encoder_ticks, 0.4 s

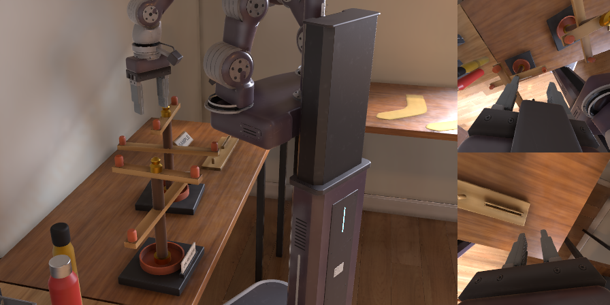R joints 6 35 52 70 -1 22 116, 448 -231 103, 0 0 -100, 85 -52 1, 30. L joints 76 -18 21 128 0 49 -79, 112 403 393, 0 0 -100, -5 -100 0, 60. Torso joints 777. Base. Camera -903 1137 856, 64 -63 -43, -70 -71 -1
2118,2451,2635,2848,2042,2303,3366,30,2915,1842,2282,3509,2044,2605,1151,60,777,0,0,2048

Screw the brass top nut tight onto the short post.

done
